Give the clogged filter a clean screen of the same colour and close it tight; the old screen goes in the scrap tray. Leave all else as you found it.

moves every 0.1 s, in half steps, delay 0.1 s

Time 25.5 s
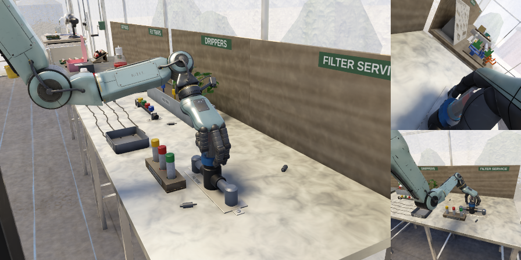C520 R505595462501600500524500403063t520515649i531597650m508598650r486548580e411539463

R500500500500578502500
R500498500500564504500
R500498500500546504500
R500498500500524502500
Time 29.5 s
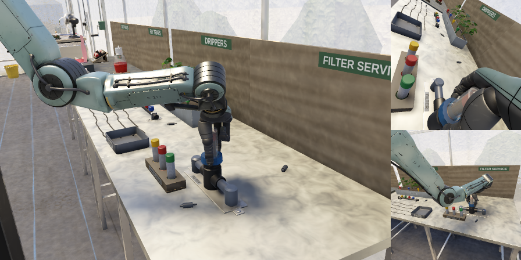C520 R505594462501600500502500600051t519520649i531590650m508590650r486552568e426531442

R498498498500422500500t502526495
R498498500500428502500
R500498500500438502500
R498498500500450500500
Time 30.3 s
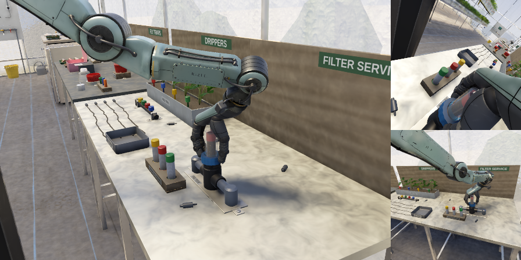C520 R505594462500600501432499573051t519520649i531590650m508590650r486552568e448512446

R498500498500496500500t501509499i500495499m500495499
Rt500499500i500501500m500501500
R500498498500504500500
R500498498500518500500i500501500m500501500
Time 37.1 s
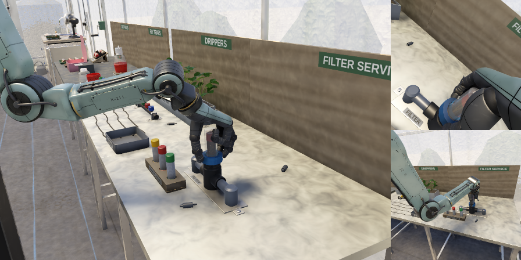C520 R505594462500600500579500562050t520521649i531590650m508591650r486552567e400544446

R502498498500426500500t500522495
R502498498500422500500i499487497
R502498498502420502500t499523495m500489497
R502496498502418502500t500524495i498486497
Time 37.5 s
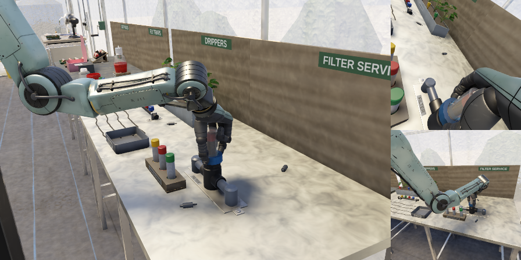C520 R505594462501600500533500594050t520521648i531590650m508591650r486552567e417537442

R502496498502418502500t500526495m500488497
R502496500500418502500t501527494i498485497m500487496
R502496500500422500500
R500496500500426500500
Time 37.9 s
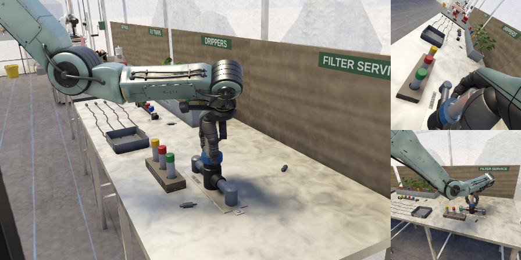C520 R505594462501600501465500594050t520521648i532590650m508591650r486552567e435524442

R500496500500436502500t501526495
R500496500500450502500
R500496500500470502500
Rt501525495i498486498m500488497
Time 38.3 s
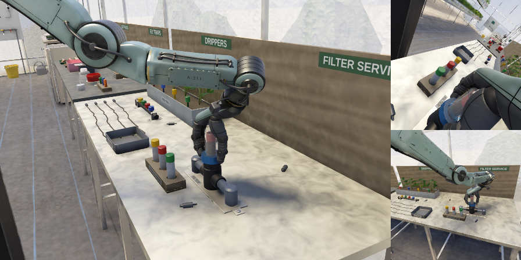C520 R505594462500600501433499574050t519521649i532589650m508590649r486552567e447513445

hold
hold
R500502500t502521496i498489498m500490497
R500506500t501509499i499496499m500496499
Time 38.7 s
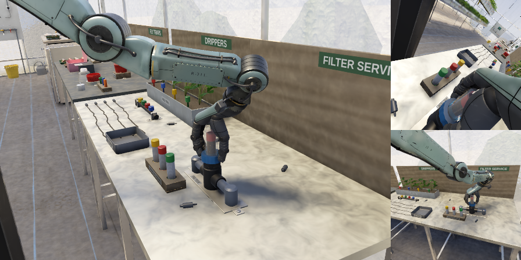C520 R505593462500600501432499574050t519521649i532589650m508590650r486552567e448512445

Rt501500500i500500499m500500501
R500498500t500499500i500501500m500501500
R500486500500504500500
R500472500500510498500t500499500m500501499
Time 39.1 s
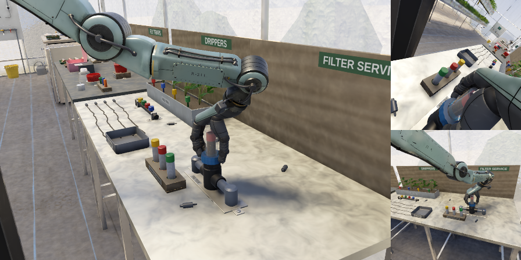C520 R505593462500600501433499574054t519519649i532592650m508592650r486552567e447513445

R500472498502526496500t500498500i500502500m500502500
R498476498502540496500t500495500i500507500m500506500r500499502
R496480498504548496500t500496500i499506500m500505500r500497507
R496482498503552492500t500498500i499503500m500502500r500497508
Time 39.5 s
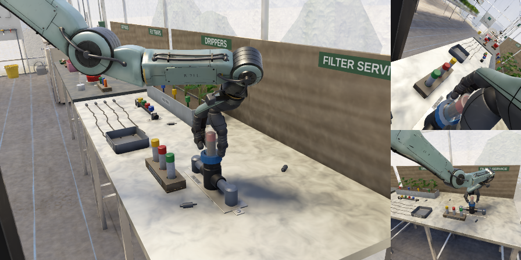C520 R505587462503600501451500587062t519515649i532596650m508597650r486551568e436524443

R496486500503552488500r500498508
R496488500503548484500r500500505
R496490502502546480500r500500504
R494494502500544474500
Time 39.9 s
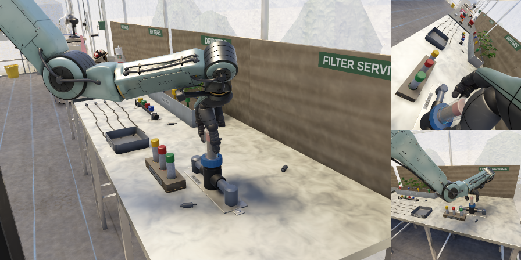C520 R505584462516599500492502600064t519514649i531598650m508597650r486549579e419536442

R492496503500544470500
R492496503497544466500t500501500
R492498503495540464500
R492500505495532468500
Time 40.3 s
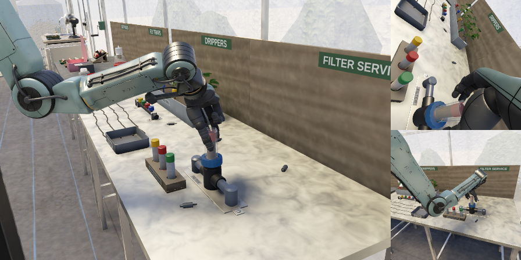C520 R504583462535593491521502598064t519515649i531598650m508597650r486548580e396545446

R496500502498524476500
R500500500499512488500
R500502500500504496500
hold
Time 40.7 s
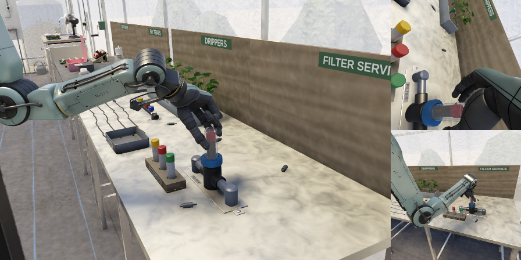C520 R504582463545587483536499593063t519515649i531598650m508597650r486548580e387547447

R500500500
hold
hold
Rt500503500i500497500m500497500
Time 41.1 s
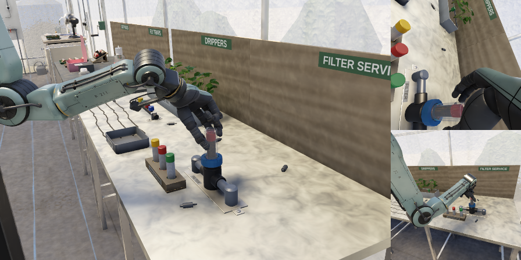C520 R504582463546587483536499593063t519515649i531598650m508597650r486548580e387547447

Rt500507500i500493500m500494500
Rt500509500i500491500m500491500
Rt500511500i500490500m500490500
Rt500510500i500489500m500489500
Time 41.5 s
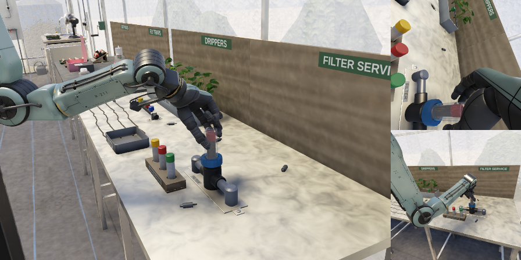C520 R504582462546587483536499593047t519523649i531589650m508589650r486548580e387547447

Rt500510500i500489500m500489500
Rt500510500i500489500m500489500
Rt500499500i500498500m500499500
Rt501509497i499496498m500497498r500500499
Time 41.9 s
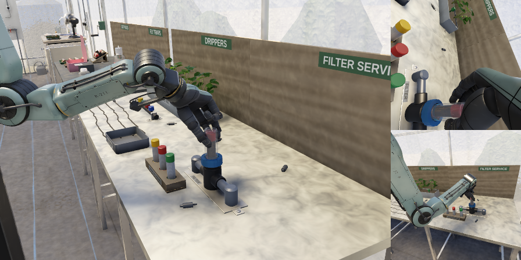C520 R504582463546587483536499593030t519529650i531579651m508579651r486548580e387547447

Rt503521494i498491497m500493496r500500496
Rt504529491i498487496m499489495
Rt503527492r500500496
R500496500t503528491i498485495m499487495r500500497
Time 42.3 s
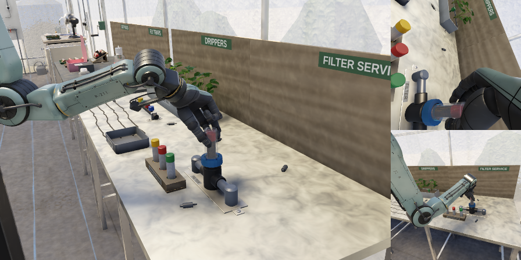C520 R504582462546587483536499593028t519532648i531579650m508579649r486548576e387547447

R500490500r500500497
R500486500498500498500r500501497
R500486500
R500484500500500500500i498485496r500501497
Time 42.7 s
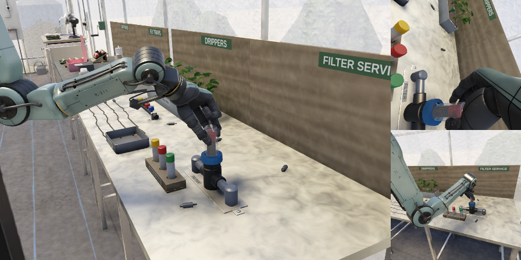C520 R504581462546587483536500593027t519532648i531579650m507578649r486549572e387547447

R500470500
R498450500r500501497
R494436500
R498434500
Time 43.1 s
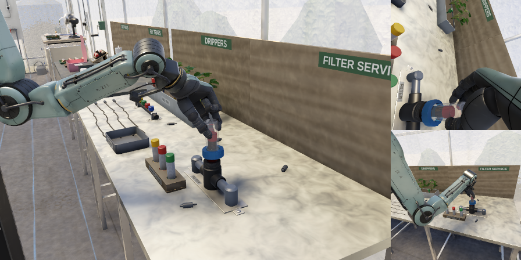C520 R504573462546587483536499593027t520532648i531579650m507578649r486550568e389547447

R502430500r500501499
R502438500
R502454500
R500472500
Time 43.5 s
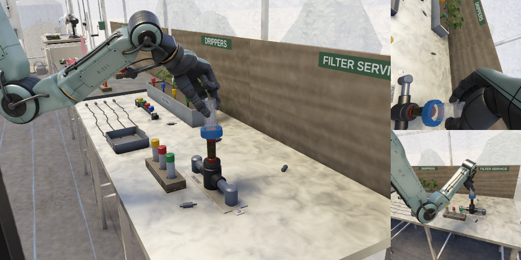C520 R504559463546587483536500593027t519532648i531579650m507578649r486551567e395546447

R498488500
R500496500
hold
hold
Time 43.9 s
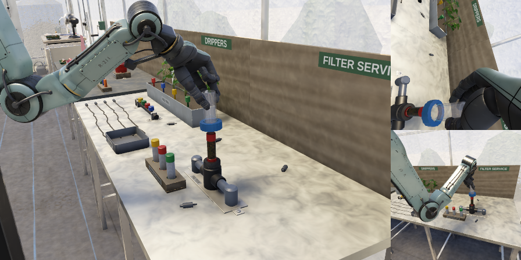C520 R504556463546587483536500593027t519532648i531579650m507578649r486551567e396545447

hold
R510498519500502500500
R520498543500504502500
R532500568500504502500
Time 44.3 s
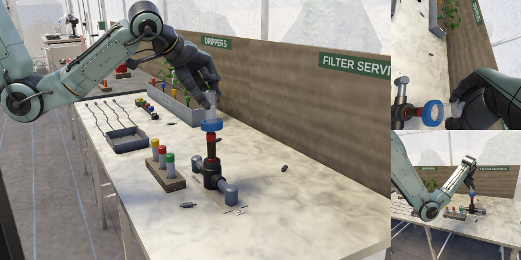C520 R505556465546587482537500593027t519532648i531579650m507578649r486551567e398545448

R541502585500506502500
R546500595502508502500
R546506595502506504500t502527491i498484495
R541524587502506502500
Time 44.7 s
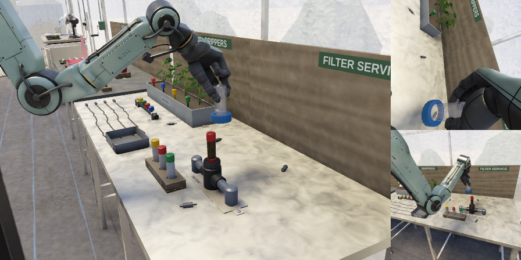C520 R516557486542589480542501591027t519532648i531579650m507578649r486551567e407541455

R534546573502506502500
R522572550
R512588529502502498500
R503596512
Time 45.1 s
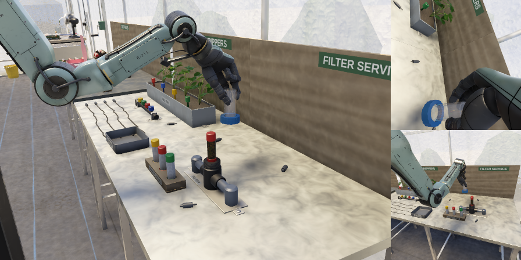C520 R521569498540589479545501589027t519532648i532578650m507578649r486551567e409540459

R500596502
R498598498
R498594498
R498576498
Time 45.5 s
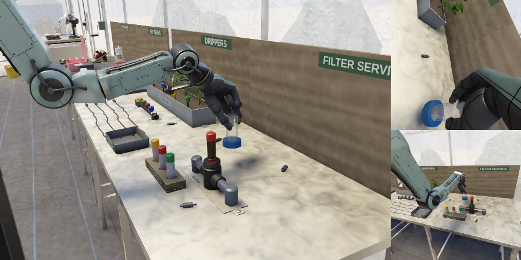C520 R522590499540589479545500589027t519532648i532578650m507578649r486551567e406541459

R498554498
R498536498
R498524498
R500518498
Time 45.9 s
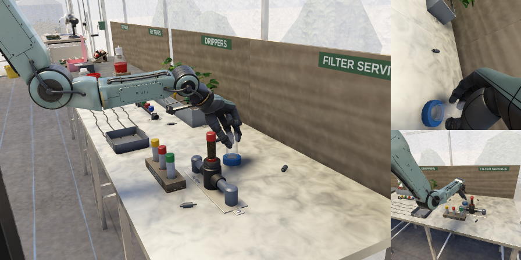C520 R522601499540589480545500589027t519532648i532578650m507578649r486551567e406541459

R500516498
R500508500
hold
hold
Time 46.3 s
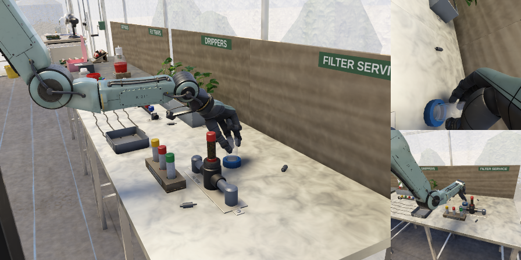C520 R522604499541589480545500589027t519532648i532578650m507578649r486551567e406541459

hold
Rt502514497i498492498m500494498
R500498500t500501500i500499500m500499500
Rt500499500i500501500m500501500
hold
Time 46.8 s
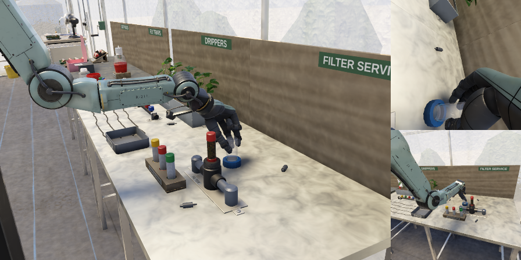C520 R522604499541589480545500589030t518530649i532580650m507579650r486551567e406541459

Rt500500499i500501500m500501500
Ri500501500m500501500
Rt500496500i500505500m500505500r500500501
R500496500t501492500i500509499m500508499r500498506
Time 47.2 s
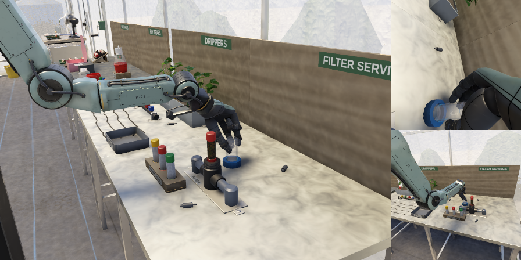C520 R522604499541589480545500589034t518529648i532582650m507582650r486551567e406541459

R500478500i499508500m501508500r500497508
R500456498t501497500r500498508
R498432494r500499506
R491418487500502500500r500500504
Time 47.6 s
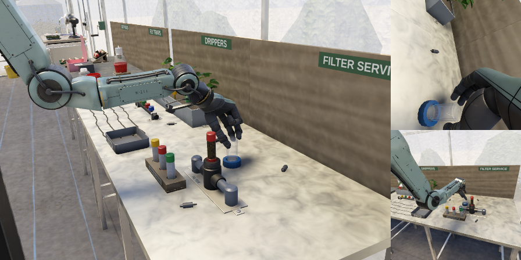C520 R521592498541589480545499589048t520522648i531590650m508590650r486548578e405542458

R481414467498506500500
R472416448498508500500r500500501
R464424435498510500500
R458434427498512498500
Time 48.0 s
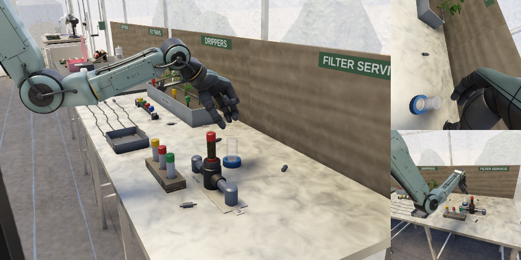C520 R514574486540588477551500586048t520523648i531590650m508590650r486548579e400544455

R453452420498514498500
R451472416498516498500
R457496421498516498500
R466516433498512498500
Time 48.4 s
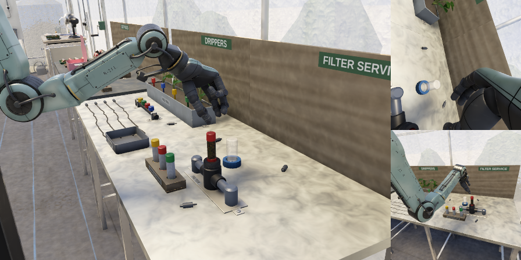C520 R504570469540587472559499580048t520523648i531590650m508590650r486548579e388547451

R482536453498508500500
R498546472
R507544485498502500500
R507534491
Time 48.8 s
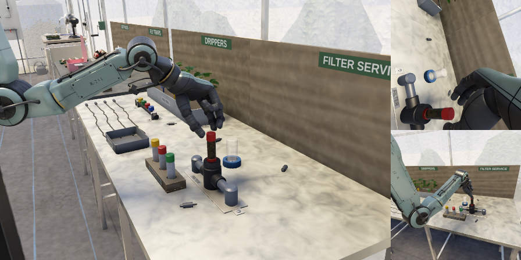C520 R504579463539587470562500579048t520523648i531590650m508590650r486548579e383548449

R504518498
R500504500
hold
hold
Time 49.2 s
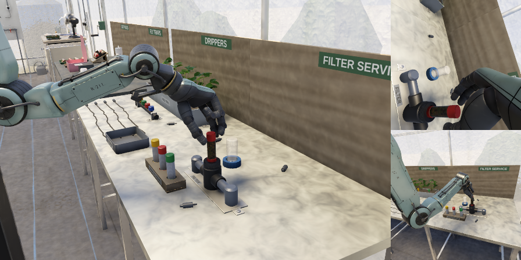C520 R504580463539587470562500579048t520523648i531590650m508590650r486548579e383548449

Rt500501501i500497500m500498500
R500500502t500504501i500493500m500495500
Rt500508500i500491499m500492500
Rt500510500i500490500m500490500
Rt500511500i500490500m500489500
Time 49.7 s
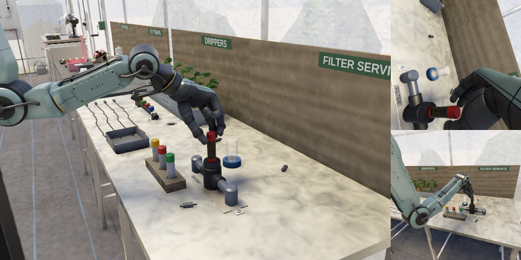C520 R504580463539587470562500579028t520532649i531579650m508579650r486548579e383548449

Rt500511500i500489500m500489500
Rt500506500i500494500m500495500
Rt500502499i500498499m500499499
Rt501508497i499497498m500498498r500500499
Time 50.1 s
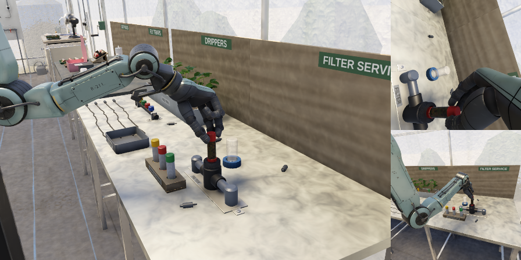C520 R504580463539587470562500579020t519535649i531573650m508575650r486548579e383548449

R500500500t501513496i499495498m499495497r500500496
R500490500t501514496i499494498m499494498
R500478500t501510497m500495498r500500496
R500468500r500500497
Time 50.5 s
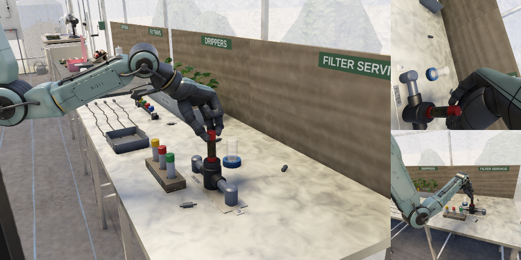C520 R504578463539587470562500579018t520537648i531573650m508574650r487548575e384548449

R500462500r500500497
R500464500i499495499r500501497
R500470500
R500484500r500501497
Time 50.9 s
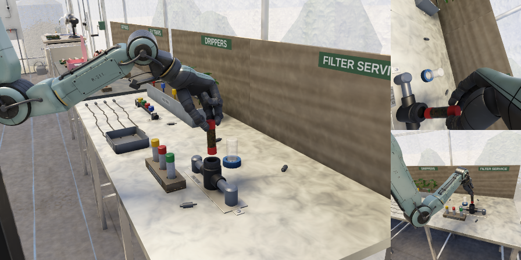C520 R504570463539587470562500579018t520536648i531573650m508574649r486549571e386548449

hold
Rt501511497r500501497
hold
R498500502
R487500513506500501500i499494498r500501499
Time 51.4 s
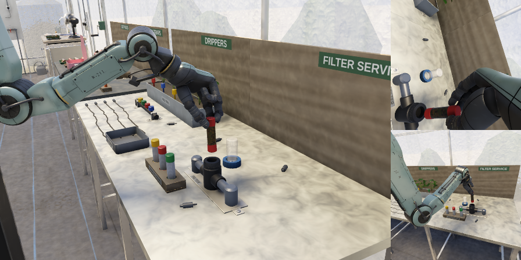C520 R504570463539587470562500579018t520536648i531573650m508574649r486550568e386548449

R470500529512502505500t501512497
R452500550521502508500m499495498r500501500
R437502565529502512500t502512497
R428504578533504515500
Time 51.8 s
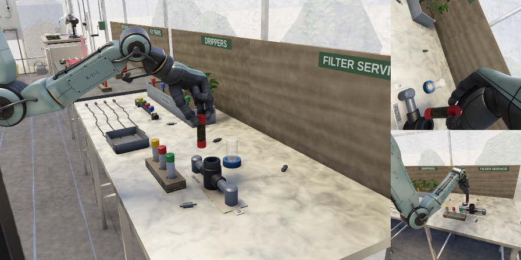C520 R492570476532594486564490576018t520537648i531573650m508574649r486552567e379548449

R423506585536504519500
R421510587536504521500
R421514585536504523500
R421518585534506527500
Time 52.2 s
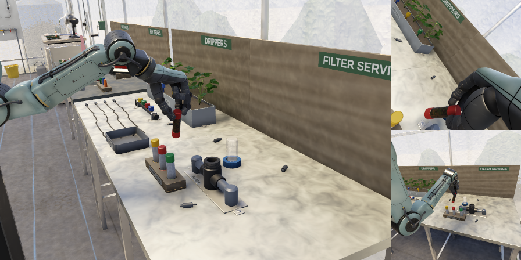C520 R474573497516598511569481570018t520537648i531573650m508574649r486552567e369549448

R421522587532506527500
R423526587533506529500
R423532585531506532500
R425536585529506532500
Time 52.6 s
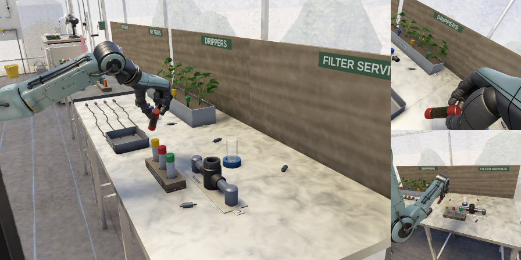C520 R458578514498595530576482563018t520537648i531573650m508574649r486552567e361549445

R425540585527506532500
R425544585525508534500
R427544582523508534500
R436540574521506532500
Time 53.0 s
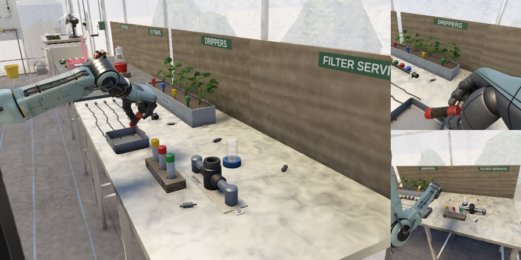C520 R438588536475583549583493555018t520537648i531573650m508574649r486552567e358548442

R447536561516506529500
R460526545512506521500
R474516528507504511500i498493498
R487508513504500506500
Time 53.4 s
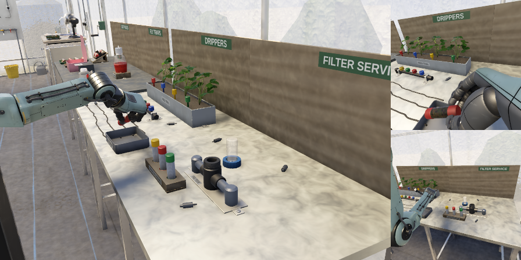C520 R430592545466576556585500552018t520537648i531573650m508574649r486552567e359548440

Rt501508498i499495498m500497499
hold
hold
R502520504
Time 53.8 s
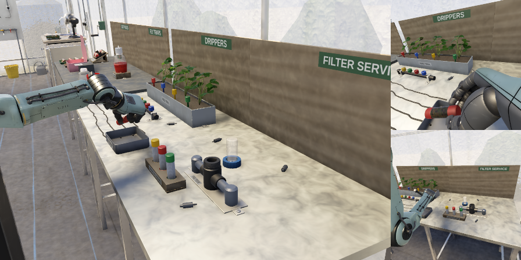C520 R430593545465575556585500553018t520537648i531574650m508574649r486552567e359548441

R504538506
R504548506
R502552504
R500544502500502500500
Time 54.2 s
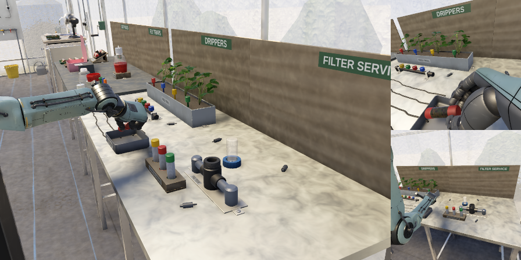C520 R431602546465575556585500553018t520537648i531574650m508574649r486552567e361549442

R500534500t501510498i499494499m500496499
R500526498t501508498
R500520498
R500510500
